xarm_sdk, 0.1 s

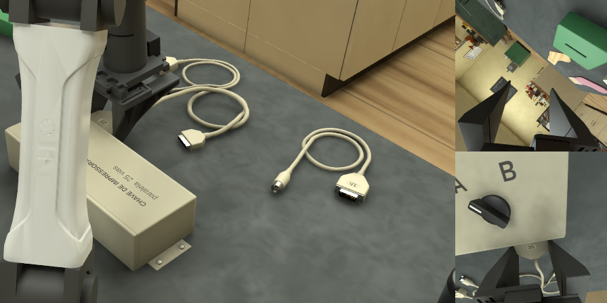R 297 -28 26, 7 1 -100, -11 99 1, 53. L 354 305 130, 91 -21 -37, -1 86 -52, 75. Camera -89 -643 574, 56 55 -62, 75 -65 10
right.set_servo_cartesian([296.6, -28.2, 26.1, 179.7, 4.2, -173.8])
right.set_gripper_position(601)
left.set_servo_cartesian([354.2, 305.5, 130.5, -125.3, 50.6, -131.8])
left.set_gripper_position(850)

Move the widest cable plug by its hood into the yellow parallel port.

right.set_servo_cartesian([294.8, -28.0, 26.0, 179.3, 3.7, -172.9])
right.set_gripper_position(488)
left.set_servo_cartesian([354.2, 305.4, 130.5, -125.3, 50.6, -131.8])
